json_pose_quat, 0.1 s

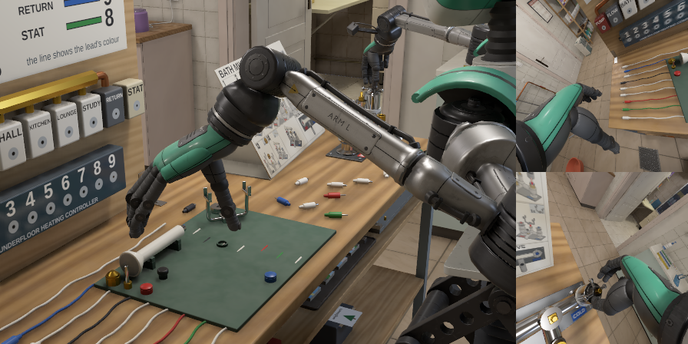R 516 -723 162, -1 0 -100, 61 -79 0, 38, tips 15 20 124, 23 73 125, 7 73 125, -10 40 63, -22 39 59. L 312 493 274, 1 0 -100, -88 -47 -1, 96, tips 15 12 123, 21 -106 124, 4 -106 125, -13 -107 122, -28 -104 102. Base. Camera -152 1139 648, 46 -81 -36, -87 -49 0
{"right": {"position": [0.516, -0.723, 0.162], "rotation": [0.001, -0.946, -0.323, 0.003], "gripper": 0.038, "thumb": [0.015, 0.020, 0.124], "index": [0.023, 0.073, 0.125], "middle": [0.007, 0.073, 0.125], "ring": [-0.010, 0.040, 0.063], "little": [-0.022, 0.039, 0.059]}, "left": {"position": [0.312, 0.493, 0.274], "rotation": [0.002, -0.859, 0.512, -0.004], "gripper": 0.096, "thumb": [0.015, 0.012, 0.123], "index": [0.021, -0.106, 0.124], "middle": [0.004, -0.106, 0.125], "ring": [-0.013, -0.107, 0.122], "little": [-0.028, -0.104, 0.102]}, "base": [0.000, 0.000, 0.000]}

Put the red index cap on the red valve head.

{"right": {"position": [0.516, -0.723, 0.183], "rotation": [0.001, -0.946, -0.323, 0.004], "middle": [0.007, 0.074, 0.125], "ring": [-0.010, 0.039, 0.065], "little": [-0.021, 0.039, 0.059]}, "left": {"position": [0.312, 0.494, 0.273]}}
